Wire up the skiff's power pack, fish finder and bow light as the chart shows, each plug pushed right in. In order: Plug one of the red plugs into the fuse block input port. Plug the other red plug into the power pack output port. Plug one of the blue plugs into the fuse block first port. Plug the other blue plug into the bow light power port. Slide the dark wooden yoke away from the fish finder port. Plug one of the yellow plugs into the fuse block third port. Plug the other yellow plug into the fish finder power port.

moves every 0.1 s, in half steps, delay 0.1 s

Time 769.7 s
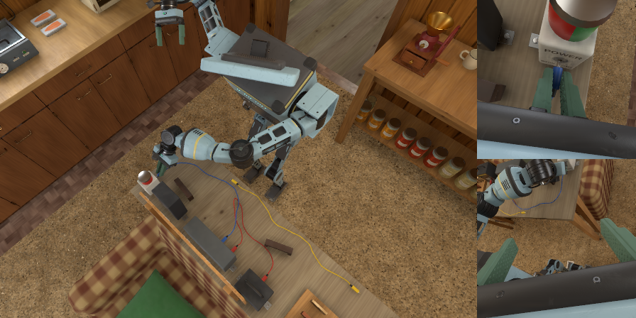C563 R418730501497567426412534534110e446742595 L395814393459580456426499567011e490769393

R502532501498500501500e501542496 L500500500e494520487
R502526501e499538496 Le495518491
R502522501e497530497 L500502500e496516495
R501516502e498522499 L499502498e497510497
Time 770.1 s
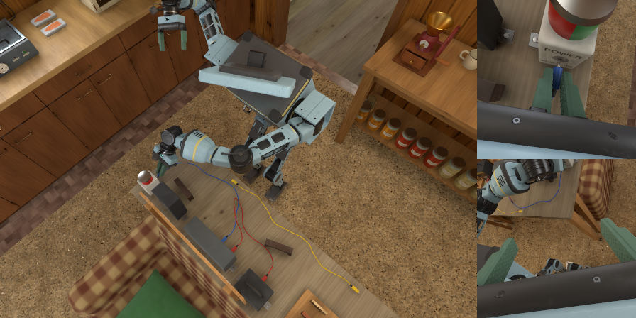C563 R418736501496566425412534534110e446751593 L395815393459580456426499567011e489774390

R501508502e498514499 Le498506499
Re498506499
hold
hold
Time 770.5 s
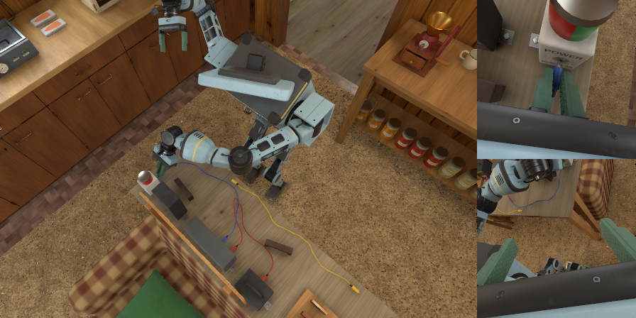C563 R418737502496566425412534534110e445755593 L395815392459580455426500567011e489775389

hold
L498502501501500498500
L498502501501502498500
L493502496
L489502491
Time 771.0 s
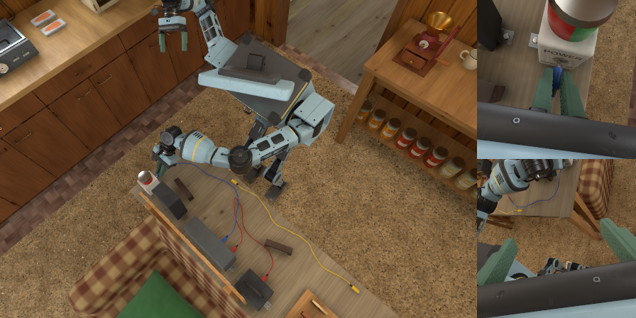C563 R418738502497566425412534534110e445755593 L395815392460580456426500568011e489775390

L488502487
L485502484
L482504482
L482504482
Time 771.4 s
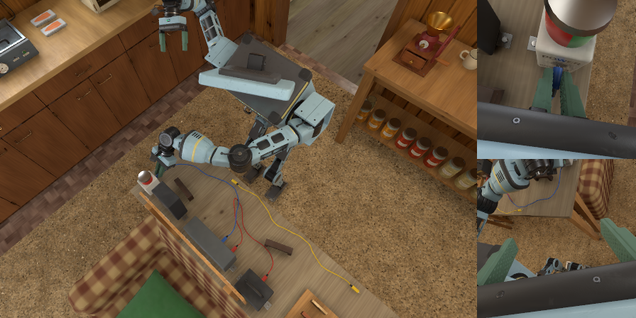C563 R419737502496566425412533534110e445755593 L394815391460581457427500568011e488775391

hold
hold
L493502491
L496502495
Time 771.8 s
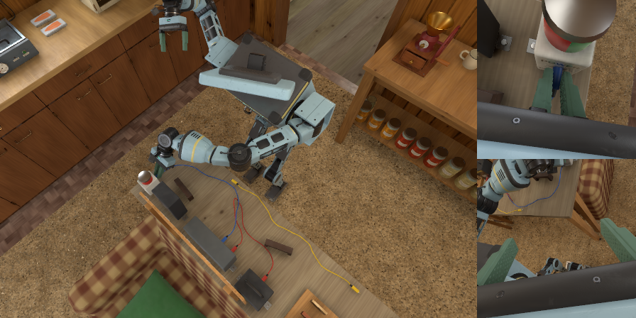C563 R419737502496566425412533534110e445755593 L393815391461581457427500568011e487775392

L497502497
hold
hold
L498502499
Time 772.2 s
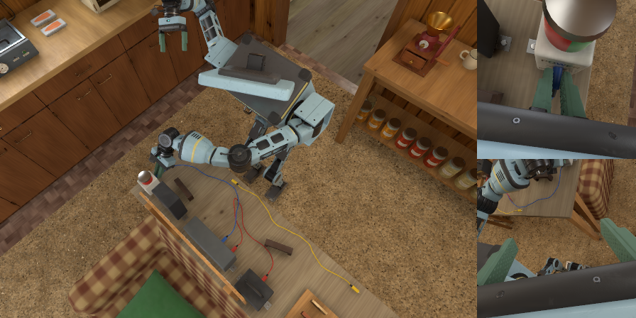C563 R418737502496566425412534534110e445755593 L393815391460581457427500568011e488775391

L500502500
hold
L501502502
hold
hold
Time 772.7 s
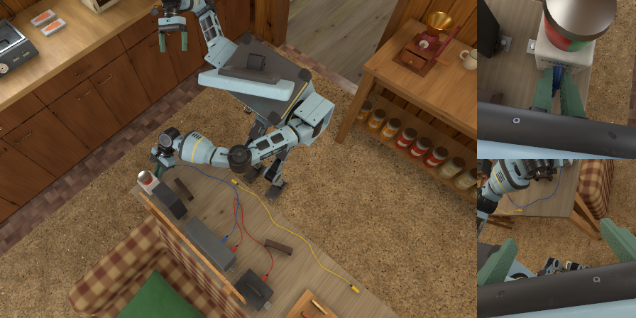C563 R418738502497566425412534534110e445755593 L393815391459580456427500568011e488775391

hold
L500502500500500500520
hold
hold
hold
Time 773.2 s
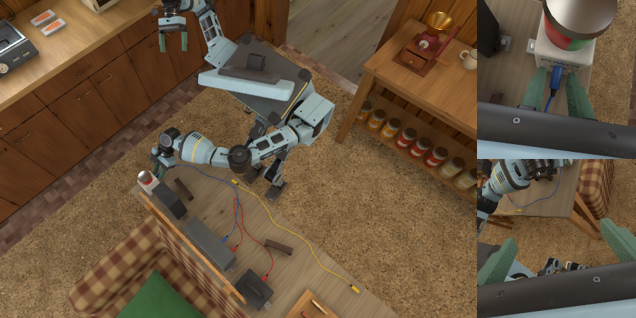C563 R418738502497566425412534534110e445755593 L393815391459580456427500568031e488775391

L500498500
L503490503
L506482507
L513470511500502500500
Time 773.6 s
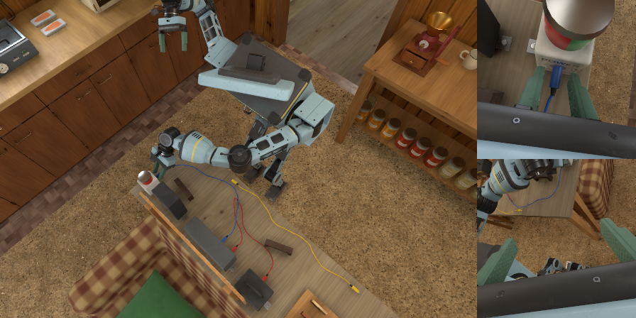C563 R418738502497566425412534534110e445755593 L393814391459580456427500568031e488775390

L518462513500504500500
L520462511500512500500
L521472507501520498503
L520486498501528498500
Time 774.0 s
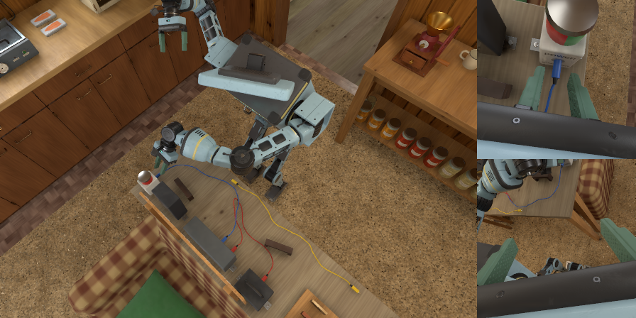C563 R418738502497566425412534534110e445755593 L397806394456580459431500573031e490771387

L519494493500536500500
L518500491500538500500
L519500493500538500500
L519502494502540499500
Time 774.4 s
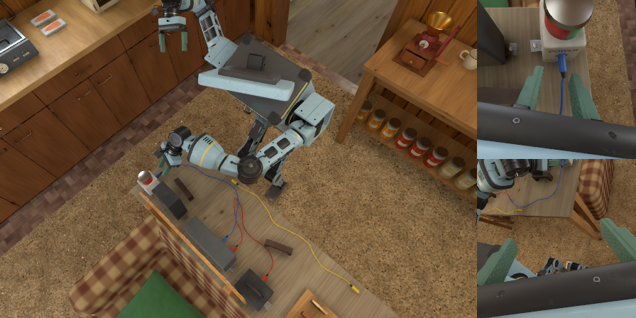C563 R418738502497566425412534534110e445755593 L401805392448580471452500588034e497772377

L521502492502540499503
L522500490499538498500
L521500492499538498500
L521500494502540499500
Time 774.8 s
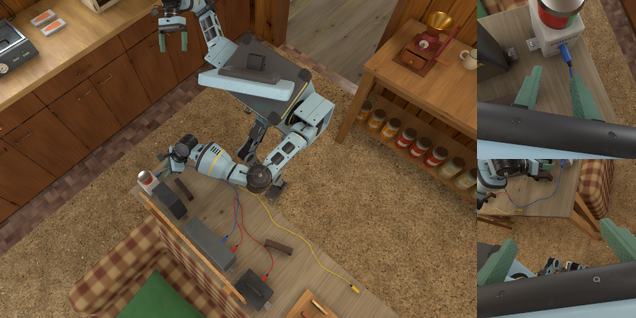C563 R418738502497566425412534534110e445755593 L406805391442581487480501598037e506774368

L523502493502540499500
L523500491500538500500
L523502491500538500503
L523500493500538500500
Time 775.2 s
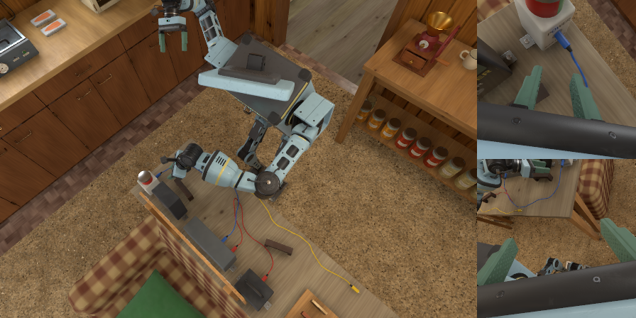C563 R418738502497566425412534534110e445755593 L411805389441581505509501600037e513777362

L523500493499540498500
L523500493499540498500
L525500493502538499500
L524502491502536499500
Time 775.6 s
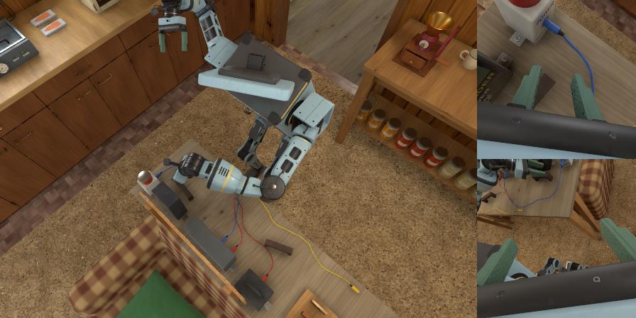C563 R418738502497566425412534534110e445755593 L416805388446581521537501593040e517779359

L521500492500532500500
L513500496500524500500
L510500497500516500500
hold
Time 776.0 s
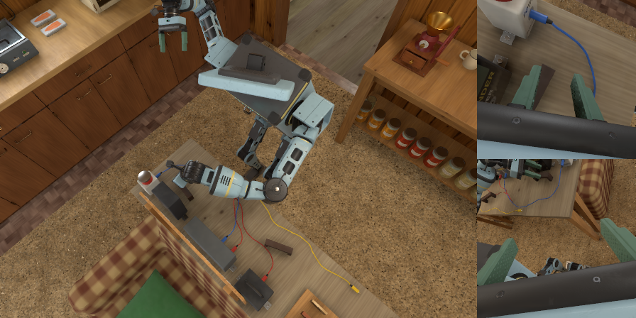C563 R418738502497566425412534534110e445755593 L420805387451581532556500583040e520781358

hold
hold
L494514493
L488528487
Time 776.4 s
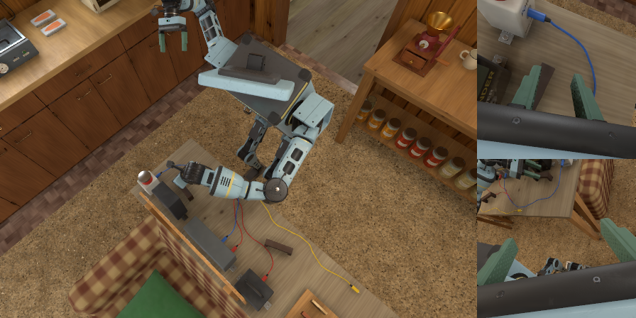C563 R418738502497566425412534534110e445755593 L420805386452581533557500582040e520781358

R500500500 L486544487
L488552489
L494550493
L498538499
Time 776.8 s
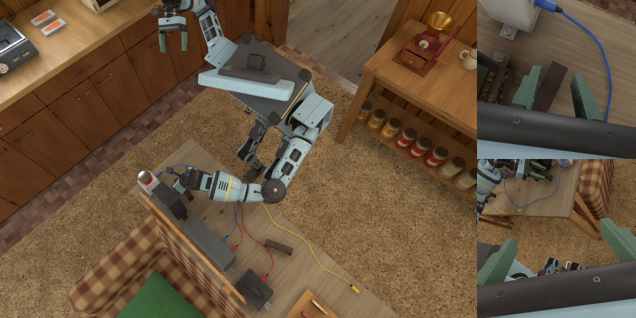C563 R418738502497566425412534534110e445755593 L417815384452581533557500582040e519785359

L500526500
L500516500
L500508500
hold
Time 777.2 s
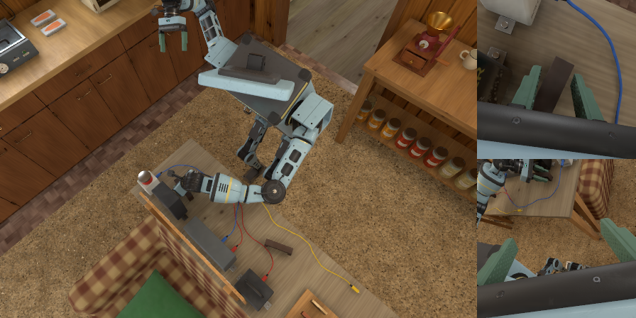C563 R418738502497566425412534534110e445755593 L417820384452581533557500582040e519788360

hold
L500500500500500500460
hold
hold
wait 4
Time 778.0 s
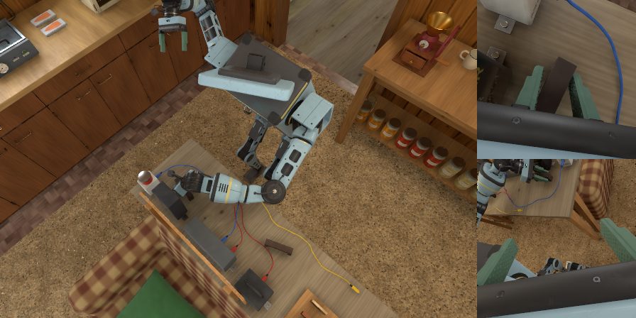C563 R418738502497566425412534534110e445755593 L417820384452581533557500582028e519788360

hold
L501498502
L497494505500502500500
L489490513500506500500
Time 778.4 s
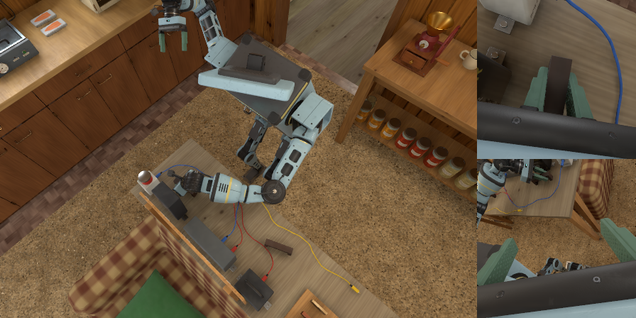C563 R418738502497566425412534534110e445755593 L417820384452581533557500582023e519788360

L478490525500512500500
L474496532500514500500
L474502532500512500500
L482508524500510500500
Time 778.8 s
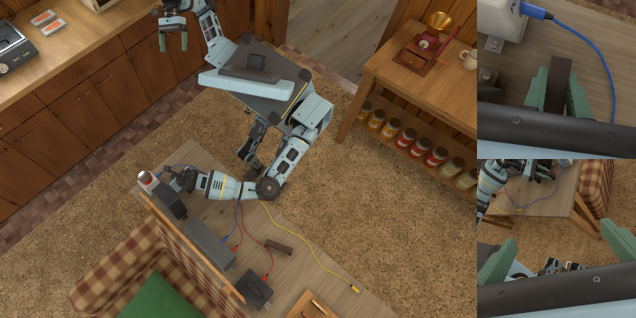C563 R418738502497566425412534534110e445755593 L413819389455581537564500577023e514787363

L491508511
L497506503
L500502500
hold
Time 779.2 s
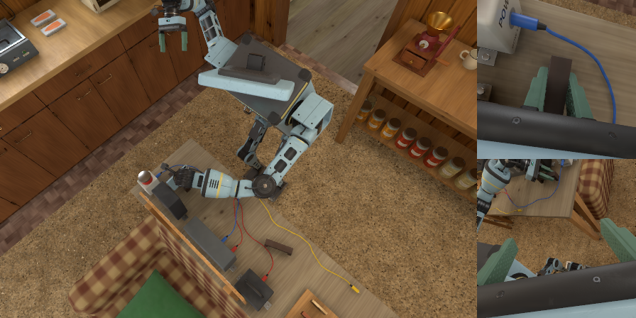C563 R418738502497566425412534534110e445755593 L411820392456581539566500575023e510788366

hold
hold
L500500500500500500517
hold
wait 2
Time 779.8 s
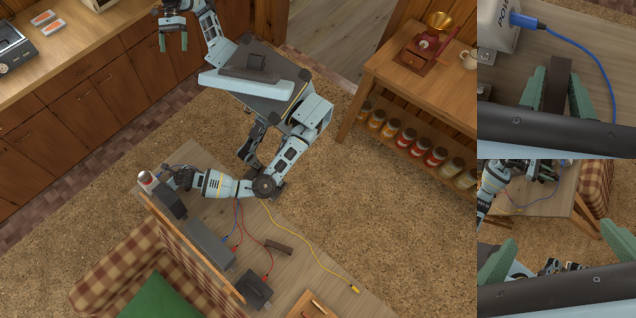C563 R418738502497566425412534534110e445755593 L411820392456581539566500575037e511788366

L500496500
L500486500
L502470499
L508458498
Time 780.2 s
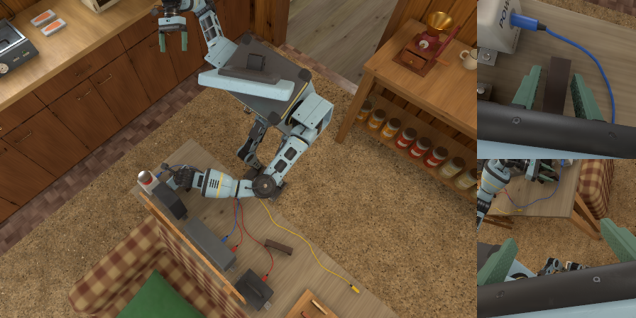C563 R418738502497566425412534534110e445755593 L411819392456581539566500575040e511787366

L522454498
L543458496499498498500
L567470493499498498503
L589486491
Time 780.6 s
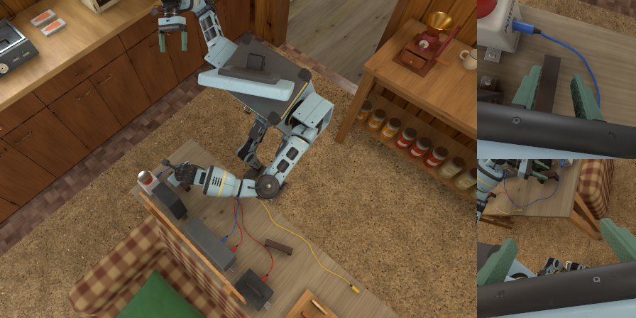C563 R418738502497566425412534534110e445755593 L416810391456581538566500575040e514783362

L604498491499498498500
L612504491
L614506490499498498503e602506464
L614506490499498498500e606500470
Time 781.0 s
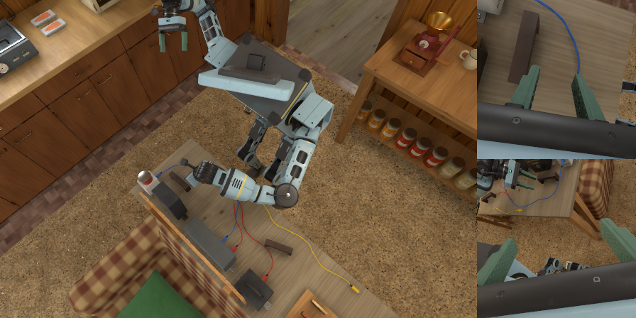C563 R418738502497566425412534534110e445755593 L437808390456582537565501576043e533785353

L614506490499498498500
L614506490
L607504490499498498503
L595506491
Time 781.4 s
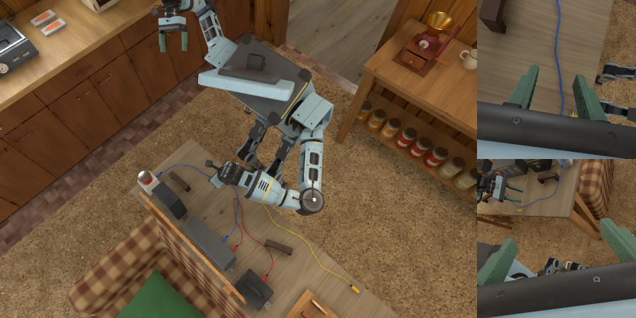C563 R418738502497566425412534534110e445755593 L461809388456582535563501578046e556785348

L576504495
L551504496501500498500
L528502496
hold
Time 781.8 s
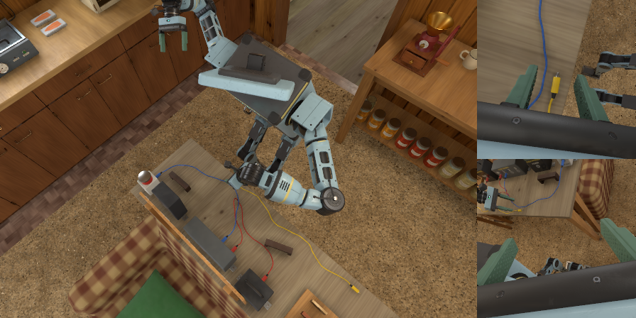C563 R418737502497566425412534534110e445755593 L478810387456583534562501578049e573785348

hold
L500500500
hold
L500506500500500500491
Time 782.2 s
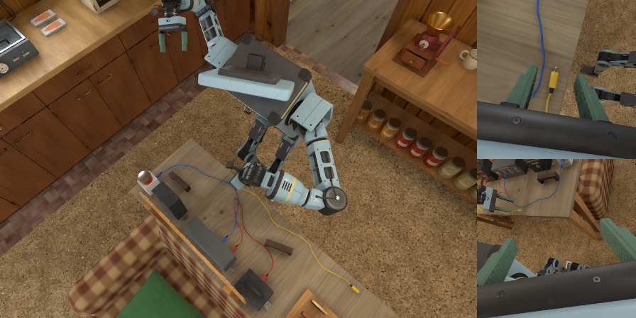C563 R418738502497566425412534534110e445755593 L479810386456583535562500578049e574785348

L501520502
L503536503500500500473
L503550503
L501552502500500500494
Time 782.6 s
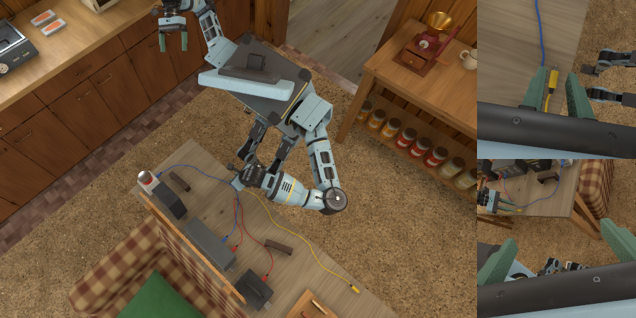C563 R418738502497566425412534534110e445755593 L479816387456583534562500578022e575786349

L501544502
L501530502e507504502
L500520500
L499510498
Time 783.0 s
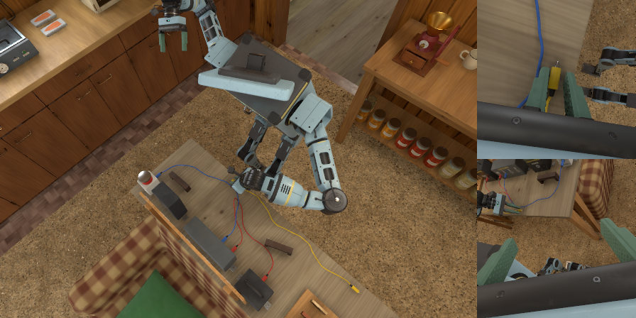C563 R418737502497566425412534534110e445755593 L480824387456583535562500578020e577790350

hold
hold
L500500500500500500480
hold
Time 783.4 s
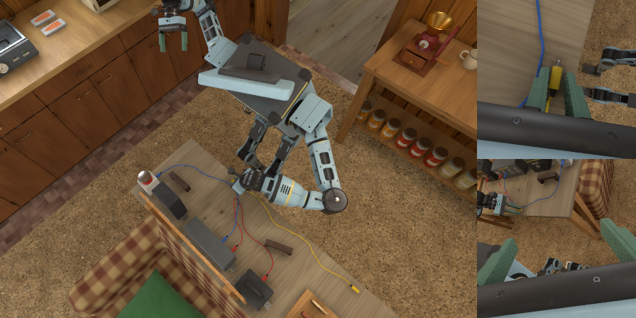C563 R418738502497566425412534534110e445754593 L480825387456583535562500578019e577790350

hold
hold
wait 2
L500492500
L500480500
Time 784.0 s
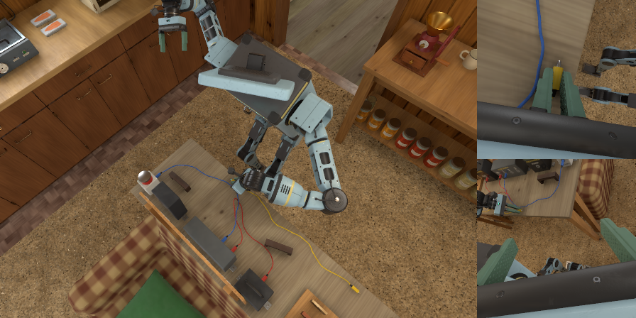C563 R418738502497566425412534534110e445754593 L480825387456583535562500578011e577790350

L499460498500498500500
L497448497500494500500
L493450490500488500500
L486460481500480500500
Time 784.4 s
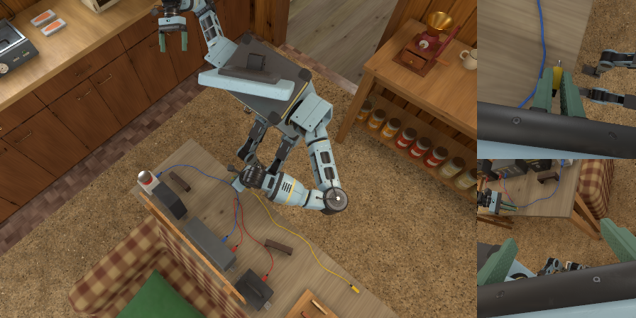C563 R418738502497566425412534534110e445754593 L479816386455583533560500580011e576787349

L481476470500470500500
L477490465500464500500
L477496463500462500500
L477496463500460500500
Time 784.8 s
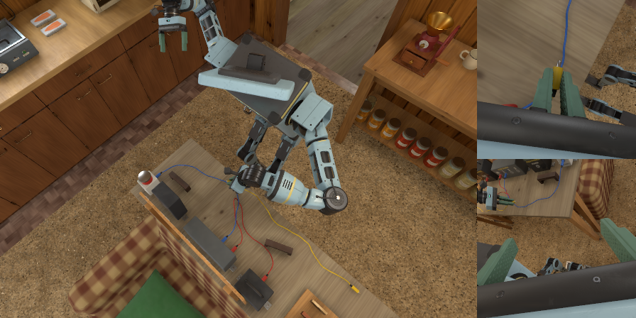C563 R418738502497566425412534534110e445754593 L475811380449583522540500592011e575784349

L477496463500460500500
L476496461498462501500
L478496460498462501500
L479494462500460500500e482490497
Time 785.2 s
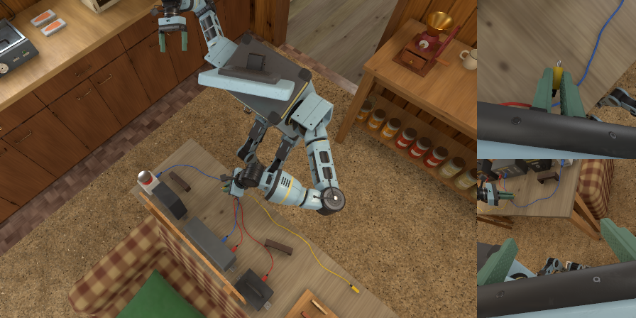C563 R418738502497566425412534534110e445754593 L470811372445583507512500599011e573784348

L479494462500460500500e478488496
L479494462500462500500
L481496462500462500500
L481496462498462501500
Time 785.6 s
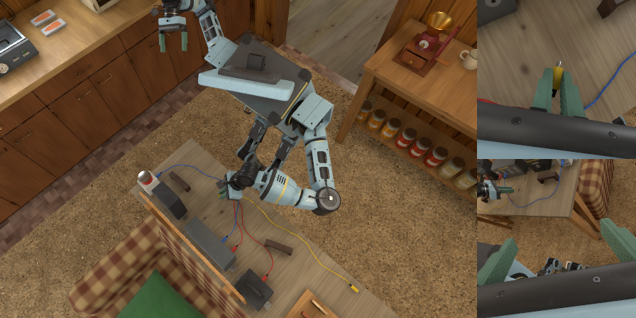C563 R418738502497566425412534534110e445755593 L466809363445583491483500599011e568782347

L481496462498460499500
L481494462500460500500
L481494464500462500500
L481496464500462500500
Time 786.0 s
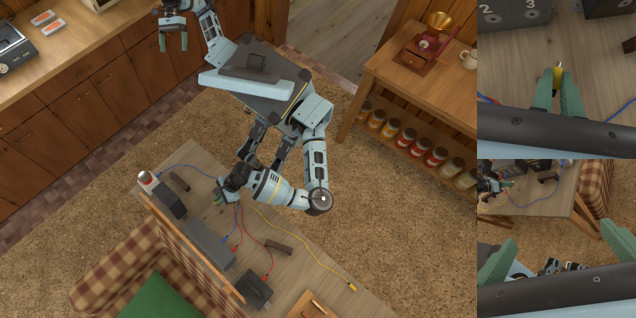C563 R418738502497566425412534534110e445755593 L462808355450583475455500589011e561782347

L481496464498462501500
L481498464498464501500
L482502468500470500500
L483506471500478500500
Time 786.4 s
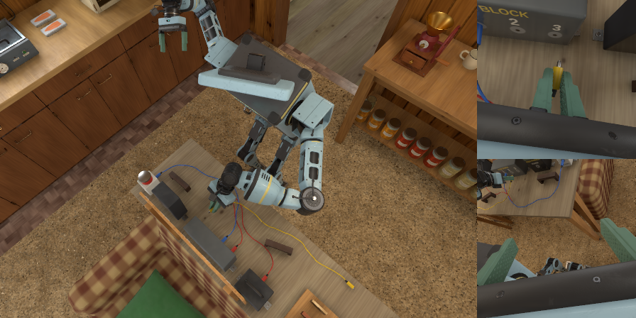C563 R418738502496566425412534534110e445755593 L458808347459583463433500574011e553781347

L486510479500488500500
L490510488
L494506495
hold
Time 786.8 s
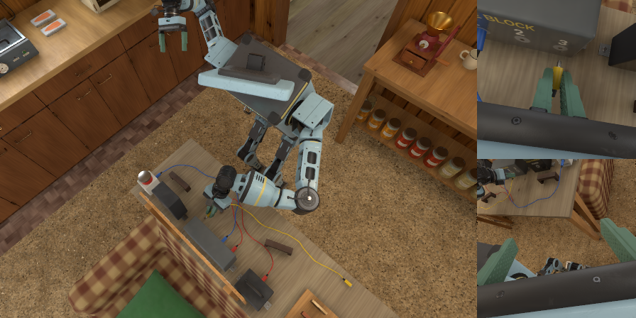C563 R418738502497566425412534534110e445755593 L455810343462583460427500569011e549782348

L500500500
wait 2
L498504499
L494510493499498498500
L488518489
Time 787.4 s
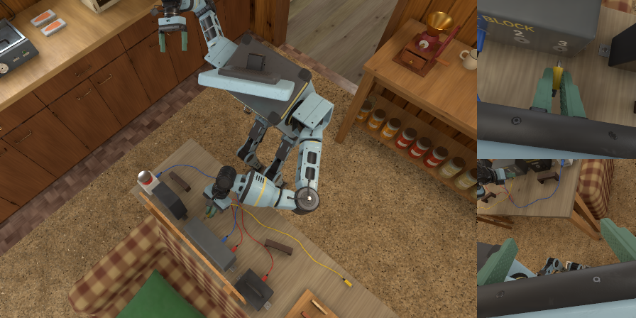C563 R418738502497566425412534534110e445755593 L455810343462583460427500569011e549782348

L485524485e492502502
L485520484
L485512484
L488508487
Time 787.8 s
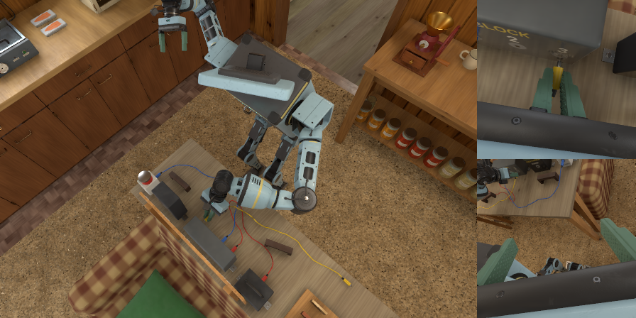C563 R418737502497566425412534534110e445754593 L452814340463583459427501568011e547783349

L488502487
L485500485
L485500484
L485500484
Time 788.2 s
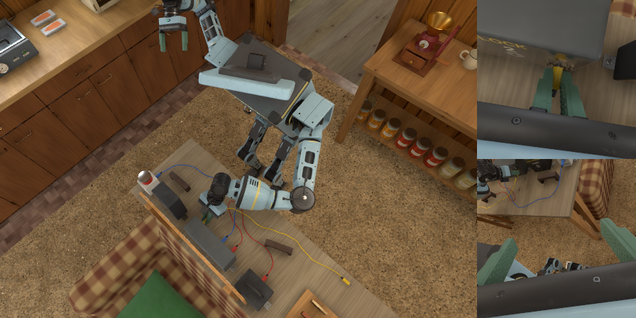C563 R419737502496566425412534534110e445754593 L451815338463584460427501568011e545783349

L485500485
L488500487
hold
R495502497500500500500 L493500491
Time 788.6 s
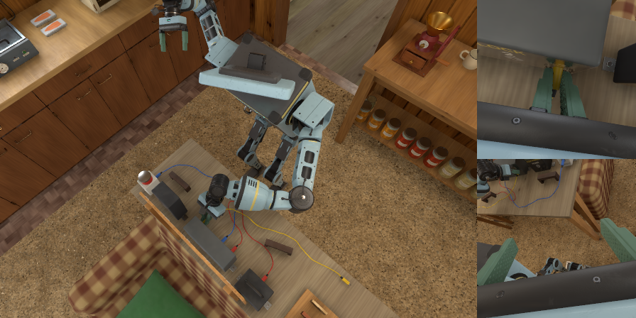C563 R419737502496566425412533534110e445754593 L450815337464584460427501568011e544783349

L497500497
hold
R499500498
hold
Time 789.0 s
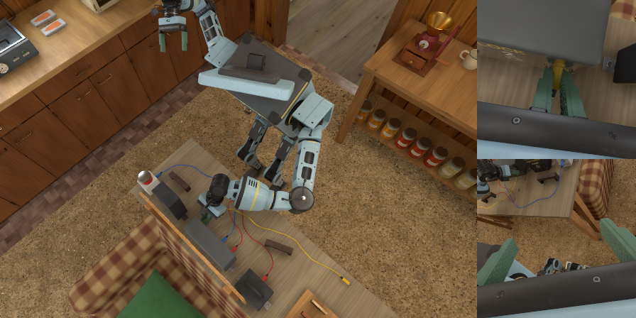C563 R418738502496566425412533534110e445755593 L450815337463584460427501568011e544783349

hold
L498500499
L500500500
L502500501
L503500503
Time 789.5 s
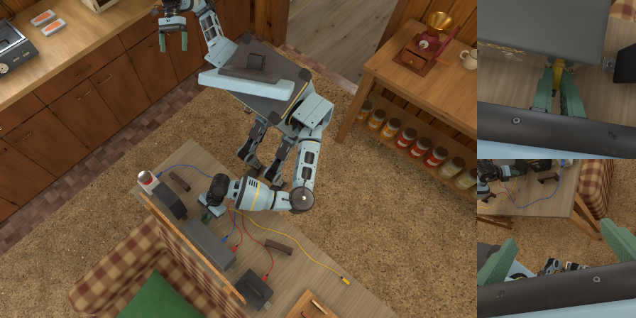C563 R418738502496566425412533534110e445755593 L450815337463583459427501568011e544783349

hold
hold
L501500502
L501500502500500500521
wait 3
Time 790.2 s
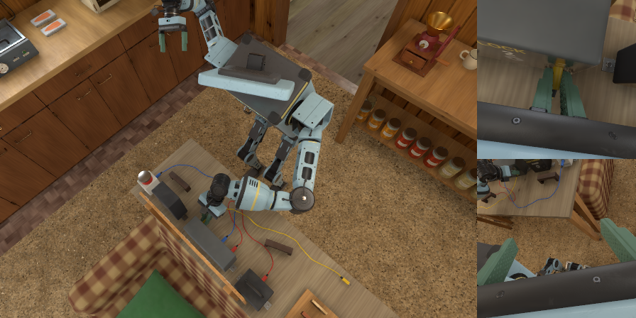C563 R418738502496566425412533534110e445755593 L450815337462583459427500568011e545784349

hold
hold
L500498500
L502490501
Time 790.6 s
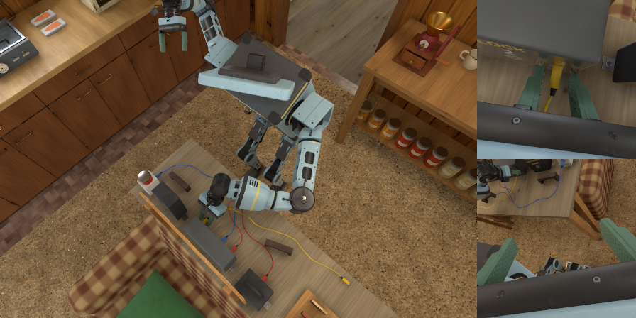C563 R418738502496566425412533534110e445755593 L450815338462583459427500568032e545784349

L508480506
L517468510500498500500
L529460508500494500500
L549464496500488500500
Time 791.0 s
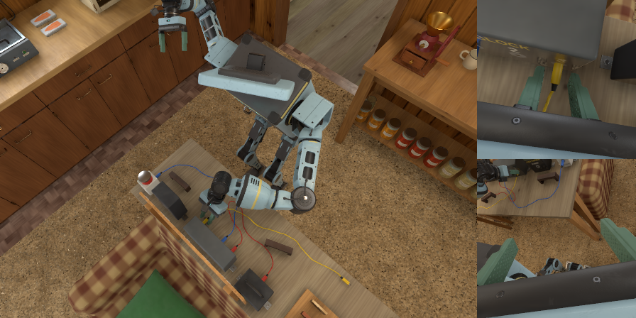C563 R418738502496566425412533534110e445755593 L452811339463583459426500568032e546782349

L568476483500480500503
L586488465500472500500
L599498453498468501503
L605504447498466499500e580494498
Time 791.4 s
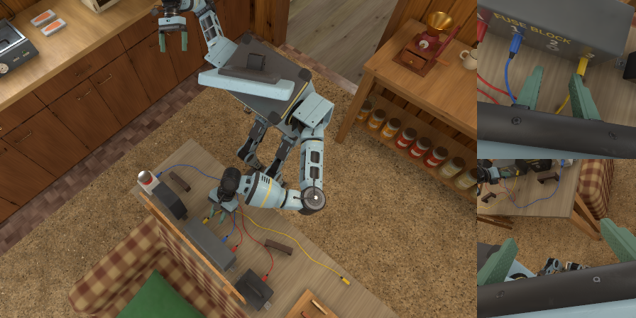C563 R418738502496566425412534534110e445755593 L466805336468583454418500557035e556780347

L605504447499464498500e582492502
L606502449499464498500e574494506
L606504449498464499503e576496509
L606506449498464499500
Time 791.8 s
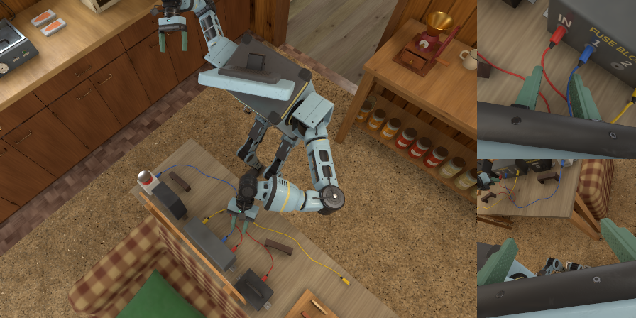C563 R418738502496566425412534534110e445755593 L489806325482582446406501533036e573779348

L608504448498464501500
L608504448498466501500
L606504449499466498503
L606502449499464498500
